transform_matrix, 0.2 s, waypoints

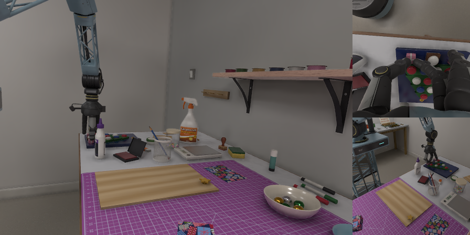R 492 467 56, 0 0 -100, 6 100 0, 4, tips 0 -13 175, 30 98 175, 0 15 178, -30 108 170. Camera 329 -695 344, 48 86 -15, 88 -48 7
matrix: -0.998 0.064 0.000 0.492 0.064 0.998 -0.002 0.467 0.000 -0.002 -1.000 0.056; gripper: 0.004; thumb: 0.000 -0.013 0.175; index: 0.030 0.098 0.175; middle: 0.000 0.015 0.178; ring: -0.030 0.108 0.170

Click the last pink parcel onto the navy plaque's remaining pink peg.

matrix: -0.998 0.064 0.001 0.492 0.064 0.998 -0.002 0.467 -0.001 -0.002 -1.000 0.051; gripper: 0.000; thumb: 0.000 -0.002 0.171; middle: 0.000 -0.002 0.171
